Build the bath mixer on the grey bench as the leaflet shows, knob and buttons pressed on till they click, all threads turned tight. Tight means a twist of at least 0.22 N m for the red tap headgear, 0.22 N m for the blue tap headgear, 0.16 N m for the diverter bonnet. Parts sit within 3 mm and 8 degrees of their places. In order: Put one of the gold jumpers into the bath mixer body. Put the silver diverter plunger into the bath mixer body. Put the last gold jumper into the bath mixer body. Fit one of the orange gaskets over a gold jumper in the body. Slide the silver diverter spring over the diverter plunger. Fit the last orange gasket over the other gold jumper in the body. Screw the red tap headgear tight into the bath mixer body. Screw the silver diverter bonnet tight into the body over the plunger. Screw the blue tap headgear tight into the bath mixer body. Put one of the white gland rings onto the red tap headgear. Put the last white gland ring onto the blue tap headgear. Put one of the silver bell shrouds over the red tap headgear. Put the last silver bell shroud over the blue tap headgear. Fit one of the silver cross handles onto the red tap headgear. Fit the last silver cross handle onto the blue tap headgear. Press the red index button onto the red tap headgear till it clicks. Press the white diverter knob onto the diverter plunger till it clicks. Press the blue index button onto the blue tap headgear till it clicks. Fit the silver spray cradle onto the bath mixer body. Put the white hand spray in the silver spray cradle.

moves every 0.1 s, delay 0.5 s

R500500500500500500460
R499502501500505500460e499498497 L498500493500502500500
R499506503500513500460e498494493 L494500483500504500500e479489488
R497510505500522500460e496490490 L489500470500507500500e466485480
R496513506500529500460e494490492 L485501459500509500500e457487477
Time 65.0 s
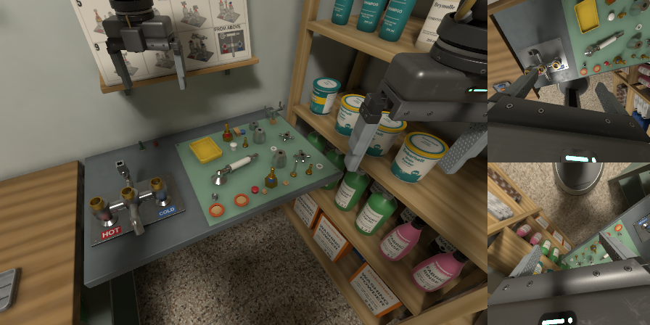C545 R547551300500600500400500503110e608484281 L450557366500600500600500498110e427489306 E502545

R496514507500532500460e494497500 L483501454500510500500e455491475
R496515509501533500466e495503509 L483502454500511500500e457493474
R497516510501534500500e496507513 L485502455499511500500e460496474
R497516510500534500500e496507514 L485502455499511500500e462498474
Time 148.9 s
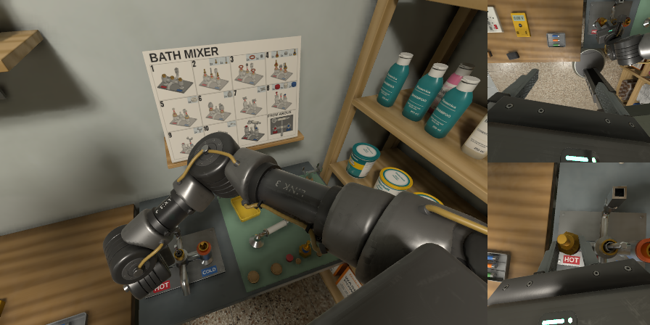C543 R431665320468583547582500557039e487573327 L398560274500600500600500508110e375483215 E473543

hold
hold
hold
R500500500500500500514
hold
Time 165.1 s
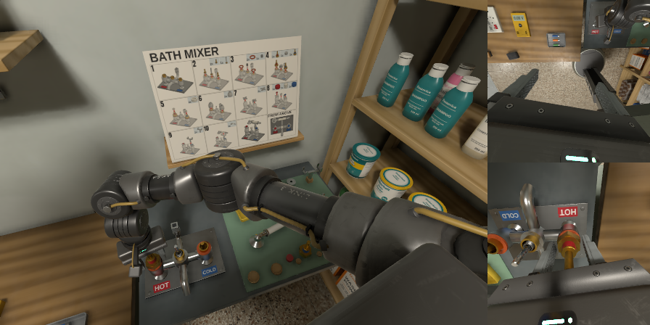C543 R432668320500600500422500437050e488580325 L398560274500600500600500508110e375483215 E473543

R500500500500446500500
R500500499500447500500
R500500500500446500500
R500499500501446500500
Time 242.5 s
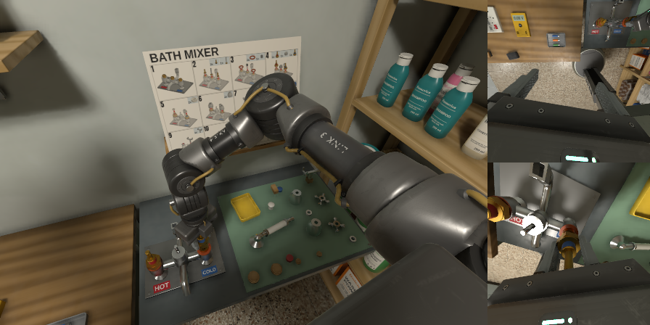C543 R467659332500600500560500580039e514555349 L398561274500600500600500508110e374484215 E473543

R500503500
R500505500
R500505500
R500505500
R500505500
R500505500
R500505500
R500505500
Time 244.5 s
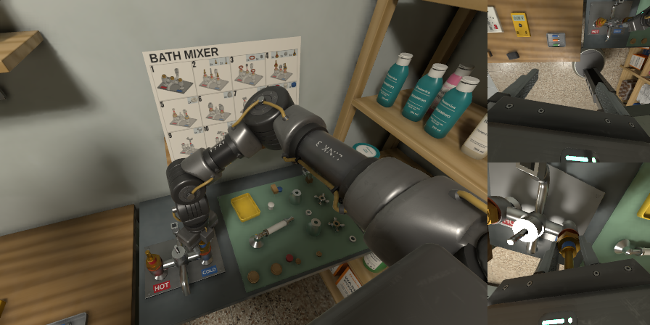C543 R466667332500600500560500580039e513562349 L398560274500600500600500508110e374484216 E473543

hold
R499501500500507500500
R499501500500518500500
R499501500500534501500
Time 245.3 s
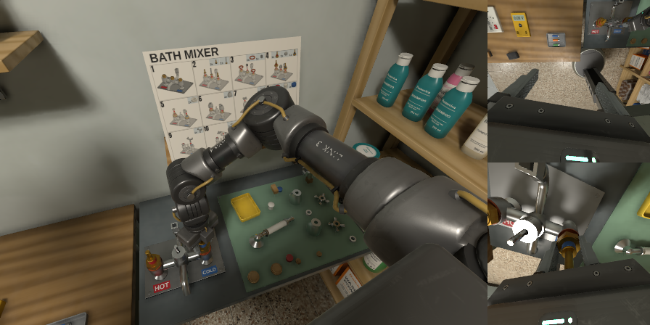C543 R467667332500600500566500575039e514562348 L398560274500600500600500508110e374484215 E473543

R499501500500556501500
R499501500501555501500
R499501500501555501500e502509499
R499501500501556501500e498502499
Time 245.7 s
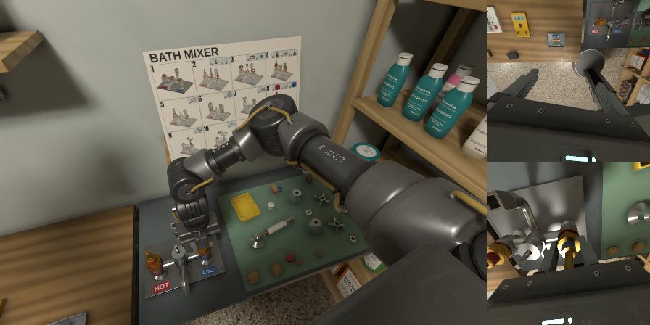C543 R467667332500600500599500517039e517568349 L398561274500600500600500508110e374484215 E473543

R498501500501556500500e498501499
R498501500501555500500e500499500
R498501500501555500500
R498501501501555500500e500499500
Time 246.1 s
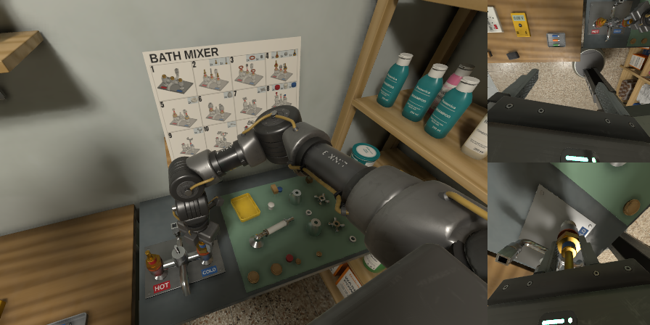C543 R467667332500600500580499440039e519573349 L398561274500600500600500508110e374484215 E473543

R498501501501555500500e500499500
R498501501501555500500
R498501501501552500500e502507499
R498501501501533500500
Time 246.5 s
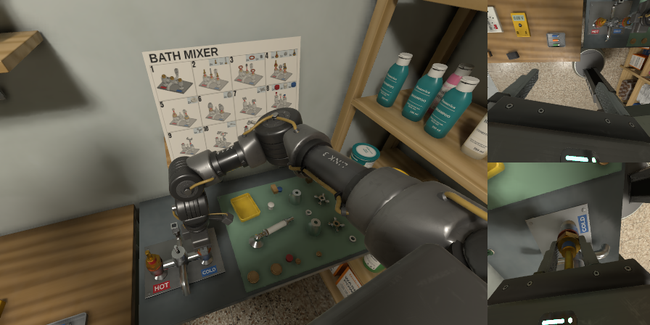C543 R467667332500600499511499401039e519574349 L398560274500600500600500508110e374484215 E473543

R499501501501513500500
hold
hold
R500500500500500500500
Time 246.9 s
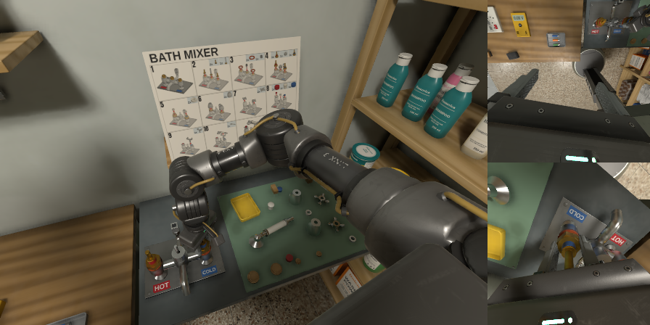C543 R467667332500600499429499429039e520575349 L398560274500600500600500508110e374484216 E473543

hold
hold
hold
hold
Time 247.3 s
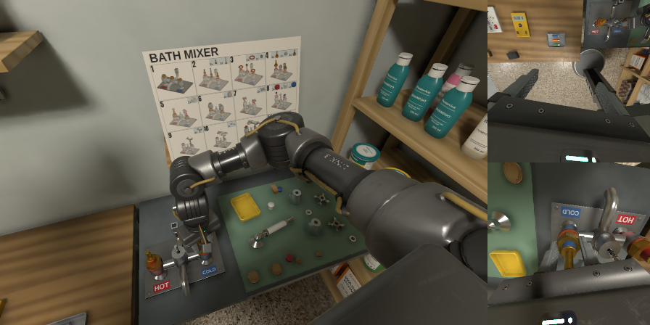C543 R467667332500600499422499438039e520575349 L398560274500600500600500508110e374484216 E473543

hold
hold
hold
R500499500500500500512
R500500500
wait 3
R500500500501486500500
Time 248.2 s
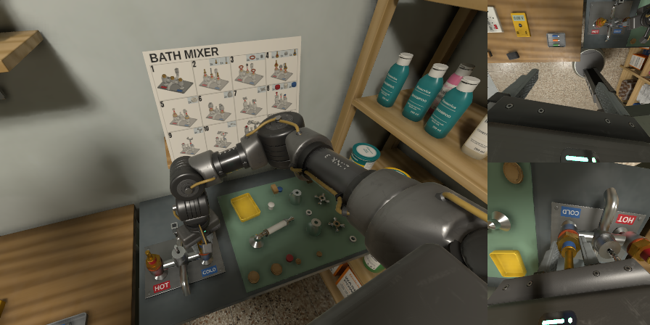C543 R467667332500600499422499437039e520575348 L398560274500600500600500508110e374484215 E473543

R499501501501464500500
R499501501500450500500
R500501500500447500500e495487501
R500500500500447500500
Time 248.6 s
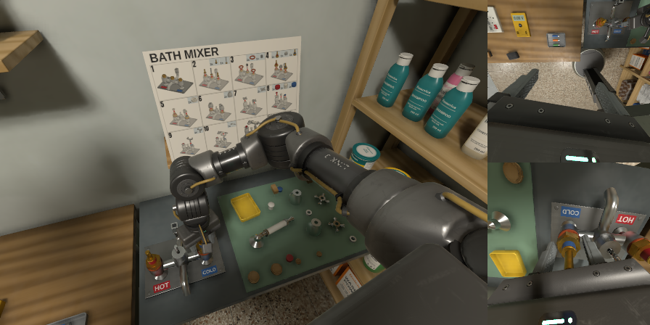C543 R467667332500600499422499438051e520575348 L398560274500600500600500508110e374484215 E473543

R500500500500446500500
R500500500500445500500
R501500500500446500500e491486499
R500499500500446500500
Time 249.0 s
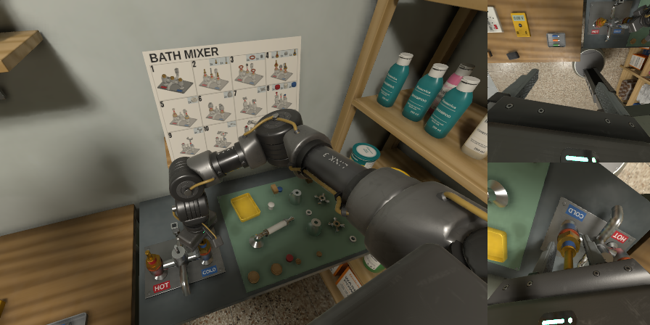C543 R467668332500600500466500406051e518572349 L398560274500600500600500508110e374484215 E473543

R500499500500447500500
R500500500500446500500
R501500500500445500500e489486497
R501500500500446500500e493490498
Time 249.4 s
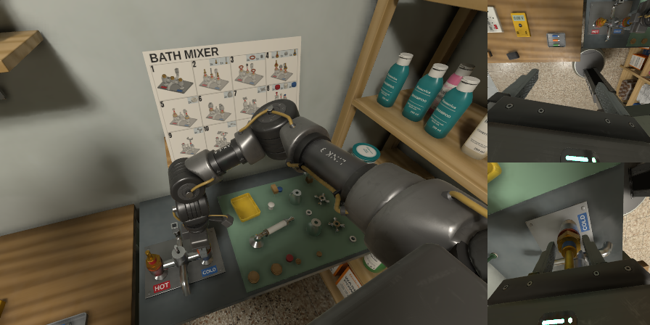C543 R467668332500600500553500415051e516566348 L398560274500600500600500508110e374484215 E473543

R500499500500446500500
R500500500500447500500e500502500
R500500500500446500500
R501500500500446500500e500501500
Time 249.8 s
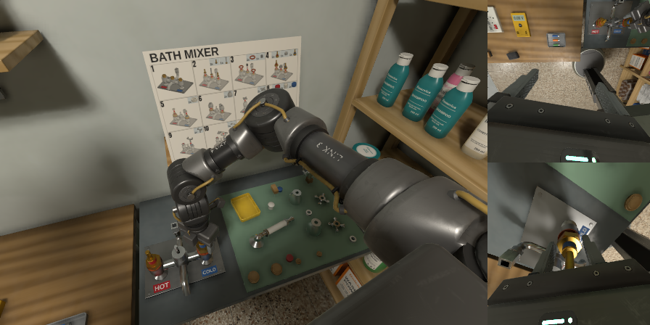C543 R467668332500600500595500469051e513560348 L398560274500600500600500508110e374484215 E473543

R500499500500446500500e500500500
R500500500500445500500e503502501
R500500500500446500500
R500500500500446500500e500500500
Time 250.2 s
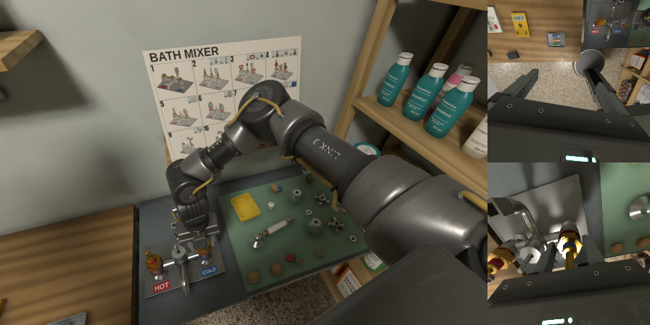C543 R467667332500600500588500547051e512559347 L398560274500600500600500508110e375484215 E473543

R500500500500445500500e503502501
R501500500500446500500e502502501
R500500500500446500500e500499500
R500500500500447500500e500499500
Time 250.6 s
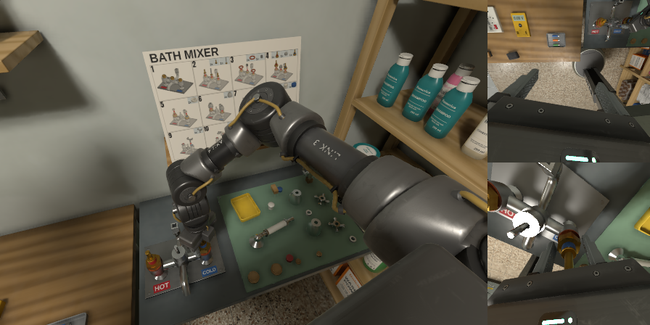C543 R467668332500600500527500596051e511559347 L398561274500600500600500508110e374484215 E473543

R500499500500446500500e500500500
R500500500500460499500e501502500
R500500500500481500500
hold
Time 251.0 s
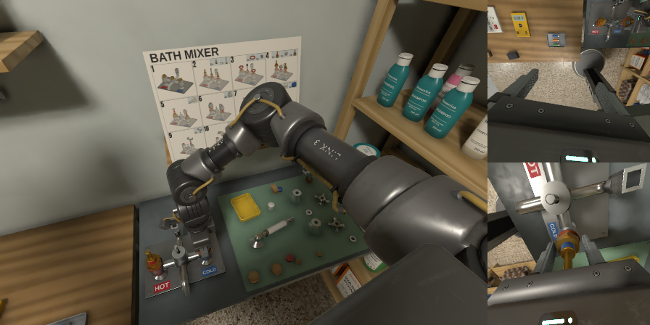C543 R467667332500600500441500581051e512559347 L398560274500600500600500508110e374484215 E473543

R500500500500500500478
hold
hold
hold
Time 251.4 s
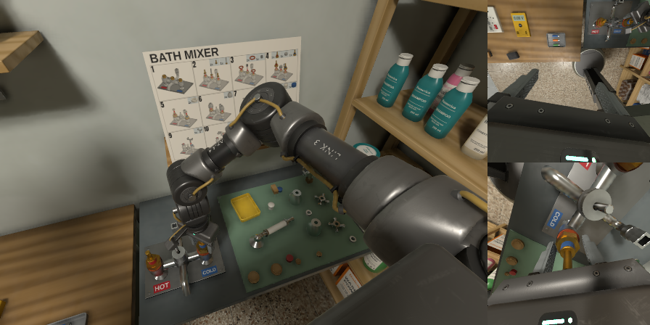C543 R467667332500600500407500536051e512559348 L398560274500600500600500508110e374484215 E473543

hold
R499499500500514500500
R499499500500537501500
R499500500500551501500
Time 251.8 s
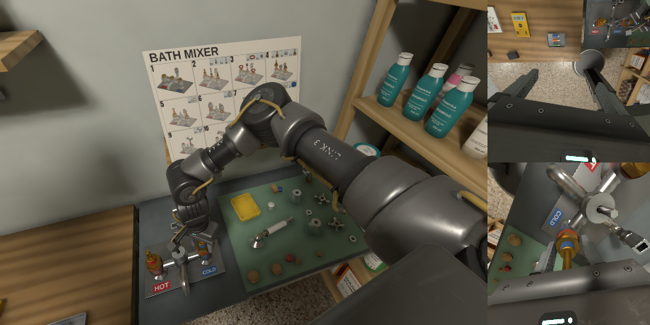C543 R467668332500600500407500536039e512559348 L398560274500600500600500508110e374484215 E473543

R499500500500555501500
R499500500501556501500
R499500500501556501500
R499500501501555501500
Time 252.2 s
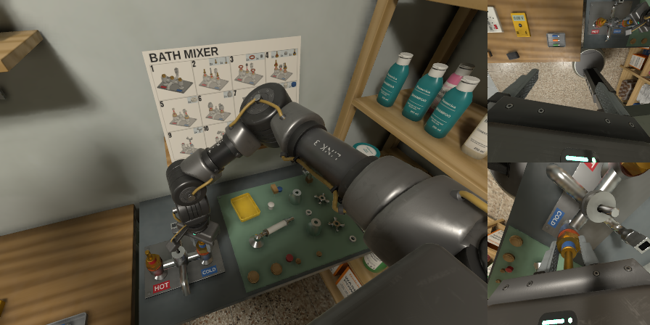C543 R467667332500600500413500550038e513561348 L398560274500600500600500508110e374484215 E473543

R499500501501556500500
R499500501501556500500
R499500501501556500500e504510499
R499500501501555500500e501500500
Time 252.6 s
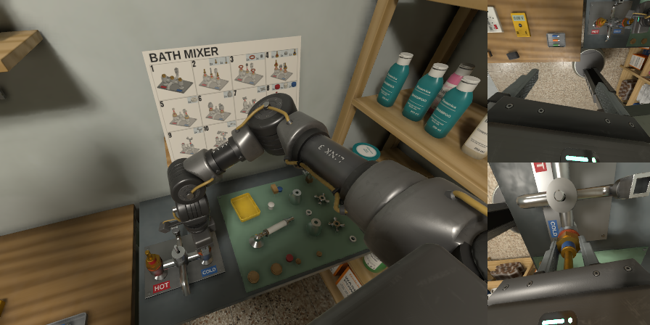C544 R467668332500600499487501599038e516568348 L398560274500600500600500508110e374484215 E473543

R499500501501555500500
R499500501501555500500e498498500
R499500501501556500500
R499500501501556500500e498496500
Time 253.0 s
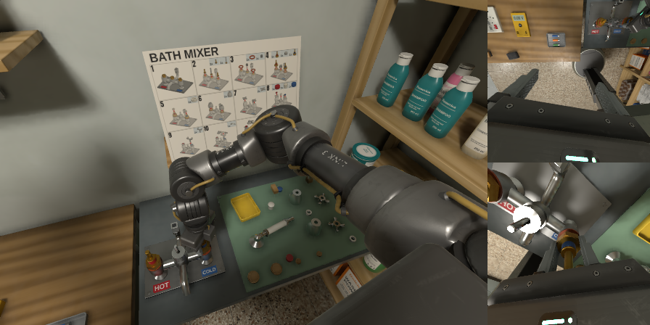C543 R467668332500600499556501583038e519573349 L398560274500600500600500508110e374484215 E473543

R499500501501556500500
R499500501501556499500e498499499
R499500501501556499500e498499499
R499500501501555499500e496497499
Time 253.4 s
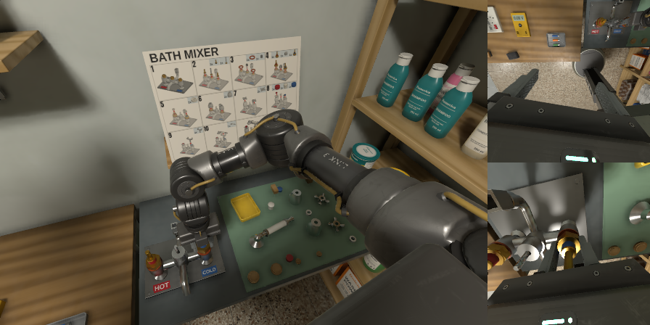C543 R467668332500600499599500516038e519574349 L398560274500600500600500508110e374484215 E473543

R500500501500555499500e498498500
R500500501500556499500e498497500
R500500501500555499500e497499499
R500500501500555500500e499502499
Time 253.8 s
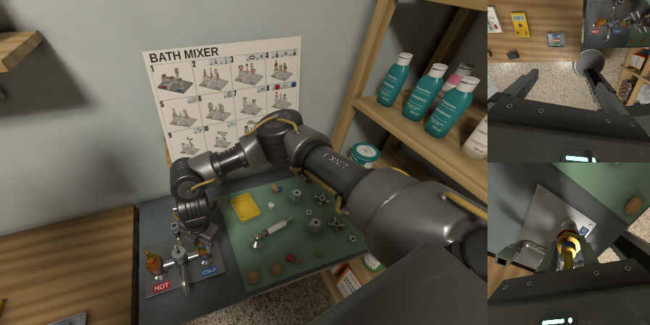C543 R467668332499600500578500437038e519574349 L398560274500600500600500508110e374484215 E473543

R500500501500555500500e500500500
R500500500500556500500
R500500500500555500500e502508499
R500500500500541500500
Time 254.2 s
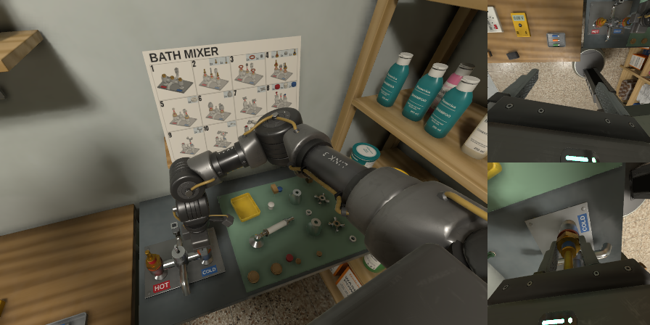C543 R467668332500600500507500400038e519573349 L398560274500600500600500508110e374484215 E473543

R499500500500519500500
hold
R499499500500501500500
hold
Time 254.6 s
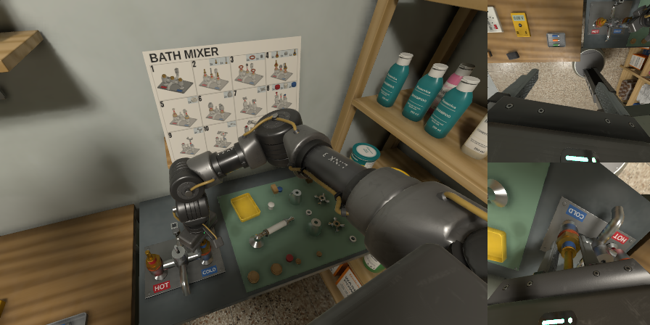C543 R467668332500600500432500427038e520575348 L398560274500600500600500508110e374484215 E473543

R499499500500500500512
hold
hold
hold
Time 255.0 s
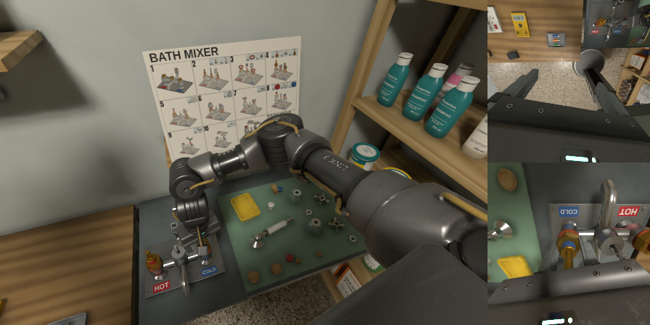C543 R467668332500600500415500448038e520576348 L398560274500600500600500508110e374484215 E473543

R501500500
R501500500500486500500
R501500500500464500500
R500500500500450500500
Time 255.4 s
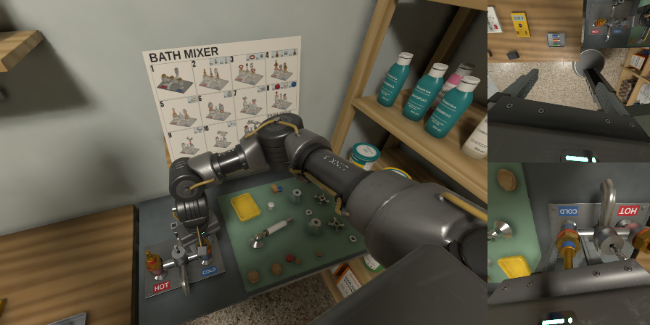C543 R467668332500600500414500448050e520576348 L398560274500600500600500508110e374484215 E473543

R500500500500446499500e495486501
R500500500500447499500
R500500500500446500500
R500500500500446500500e494486500
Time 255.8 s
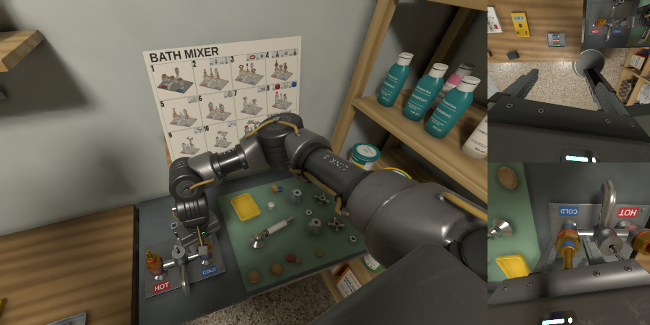C543 R467668332500600500423500436050e520575348 L398560274500600500600500508110e374484215 E473543

R501500500500446500500
R500500500500446500500
R500500499500446499500e491486498
R500499500500446499500
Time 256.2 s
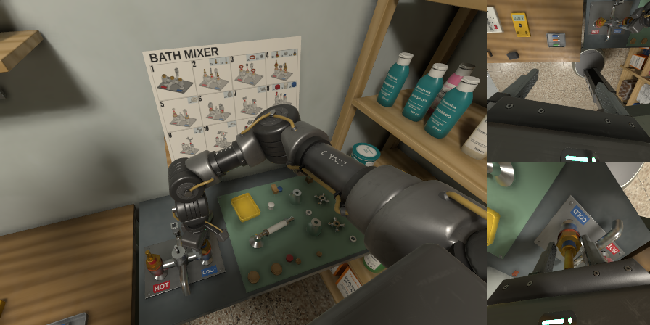C543 R467668332500600500492500400050e517570349 L398560274500600500600500508110e374484215 E473543

R500499500500446500500
R500500500500447500500
R501500500500446500500e497494499
R501499500500446500500e502501501
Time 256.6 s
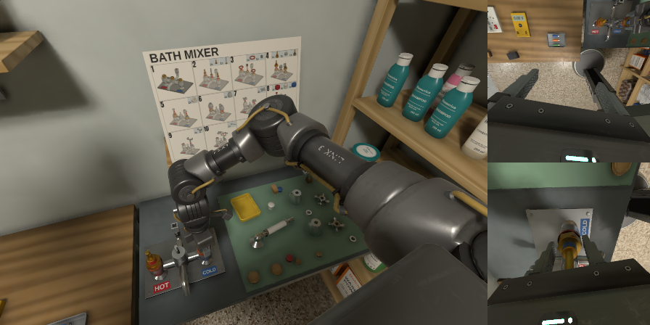C543 R467668332500600500567500425050e514564348 L398561274500600500600500508110e374484215 E473543

R501500500500446500500
R500501500500446500500e500501500
R499499500500446500500e500500500
R500500500500447499500e501501500
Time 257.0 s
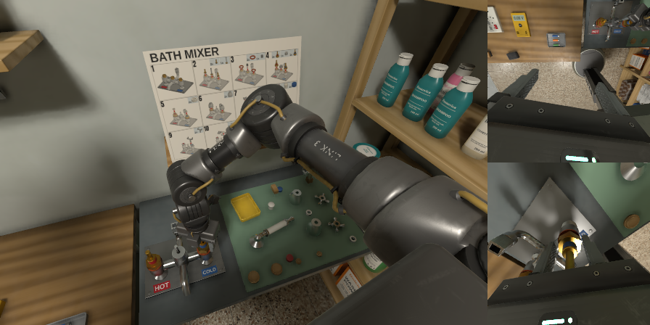C543 R467668332500600500600500496050e512559347 L398560274500600500600500508110e374484215 E473543

R500500500500445499500
R500500500500446500500e500499500
R500499500500446500500e505504502
R501500500500447500500
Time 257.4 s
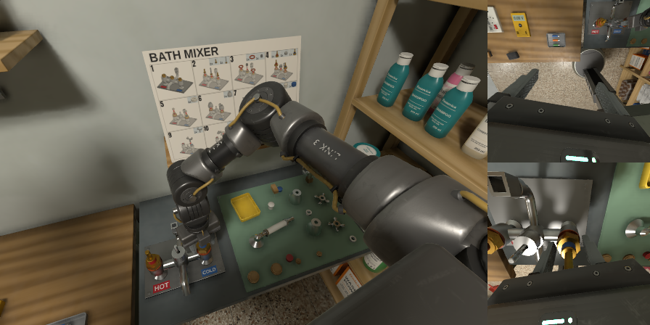C543 R467668332500600500572500569050e512560347 L398560274500600500600500508110e374484215 E473543

R501500500500446500500e499500500
R500500500500446500500e500500500
R500500500500447499500e501503500
R500500500500460499500
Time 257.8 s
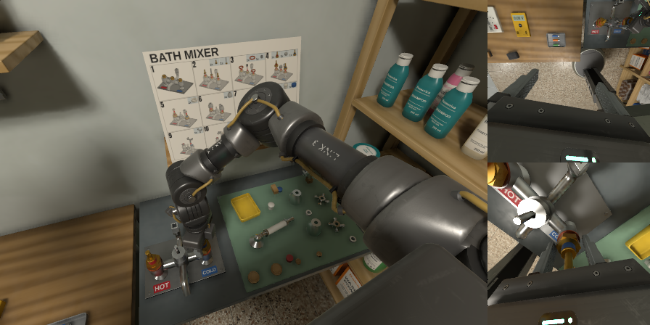C543 R467668332500600500499500600050e512560348 L398561274500600500600500508110e374484215 E473543

R500500499500481500500
R500500500
R501500500500500500478
hold
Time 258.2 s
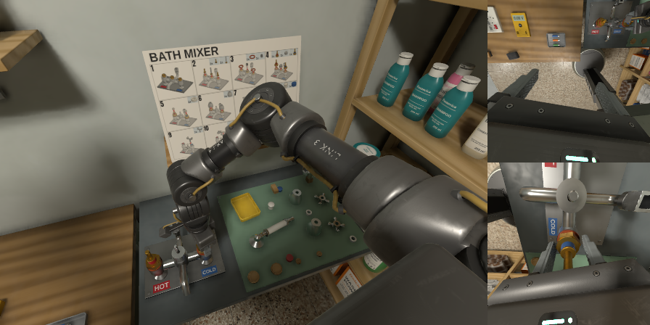C543 R467668332500600500421500562050e512560347 L398560274500600500600500508110e374484215 E473543

hold
hold
hold
R499499500500514500500
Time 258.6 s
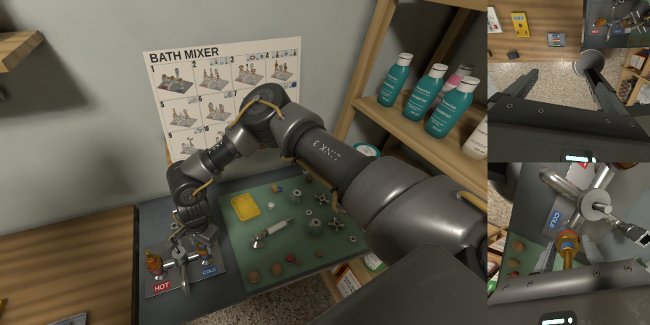C543 R467668332500600500412500548050e512560347 L398561274500600500600500508110e374484215 E473543

R499500500500536500500
R499500500500550501500
R499500500500554501500
R499500500500554501500
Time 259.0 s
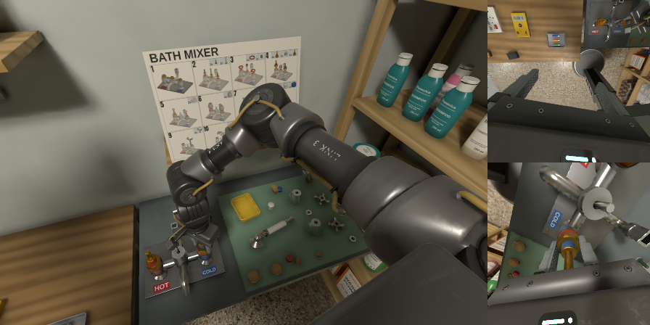C543 R467668332500600500412500548038e512560347 L398561274500600500600500508110e374484215 E473543

R499500500500554501500
R499500501500555501500
R499500501501554501500
R499500501501554501500
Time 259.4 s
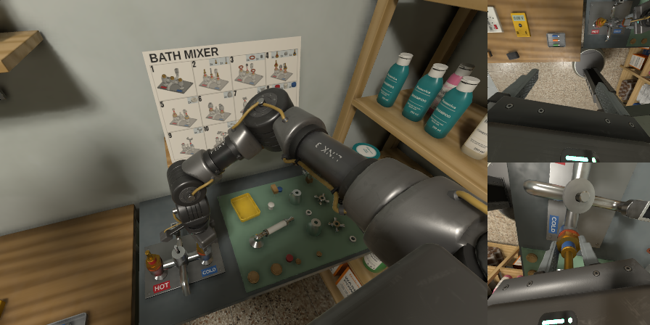C543 R467668332500600500449500586038e514565348 L398561274500600500600500508110e374484215 E473543

R499500501501554501500
R499500501501554500500e502503500
R499500501501554500500e499499500
R499500501501554500500e498496500
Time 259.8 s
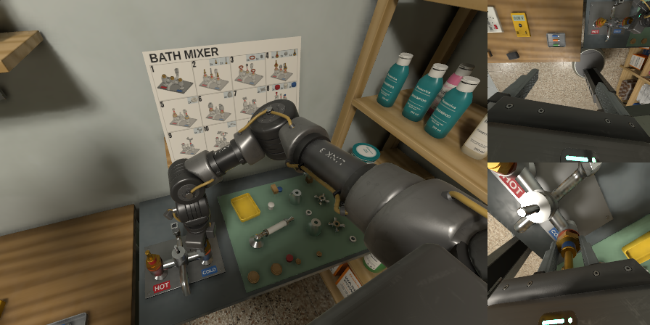C543 R467668332500600500527500596038e518571349 L398561274500600500600500508110e374484215 E473543

R499500501501555500500
R499500501501555500500e500500500
R499500501501555500500e498498500
R499500501501554500500e498497500
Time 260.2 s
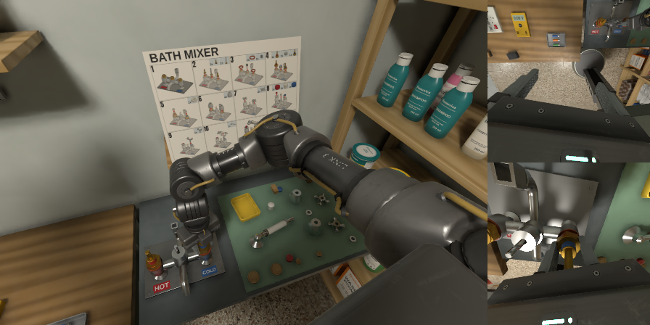C543 R467668332500600499588500548038e519574348 L398560274500600500600500508110e374484215 E473543

R499500501501554499500e498499499
R500500501501553499500e499502499
R500500501501554499500e497499499
R500500501501554499500e497499499
